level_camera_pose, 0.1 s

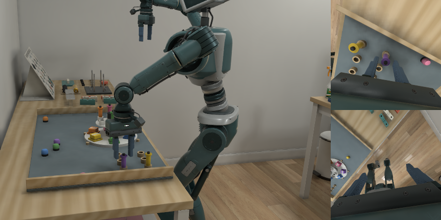R -99 168 1989, 0 100 0, 31 0 95, 110. L -121 482 1158, 0 100 0, -87 0 -49, 40. Base. Camera 557, 1 27 96, 100 -4 0
R475542747500600500531500595110 L470620539500600500413500451040 B500500500

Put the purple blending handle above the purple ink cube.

L470622539500600500413500451040
